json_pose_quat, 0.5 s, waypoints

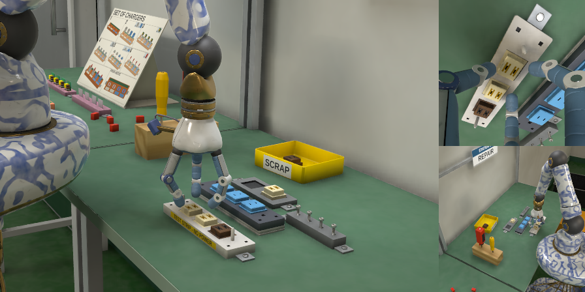R 216 -296 47, -1 1 -100, 91 -42 -1, 48, tips 0 -31 146, 28 16 146, -29 17 147. Base. Camera -674 -937 467, 80 53 -28, 56 -83 3
{"arm": {"position": [0.216, -0.296, 0.047], "rotation": [0.005, -0.842, -0.539, 0.000], "gripper": 0.048, "thumb": [0.000, -0.031, 0.146], "index": [0.028, 0.016, 0.146], "middle": [-0.029, 0.017, 0.147]}, "base": [0.000, 0.000, 0.000]}

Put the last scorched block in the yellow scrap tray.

{"arm": {"position": [0.184, -0.371, 0.055], "rotation": [0.007, -0.842, -0.539, -0.003], "gripper": 0.047, "thumb": [0.000, -0.030, 0.146], "middle": [-0.028, 0.016, 0.147]}}
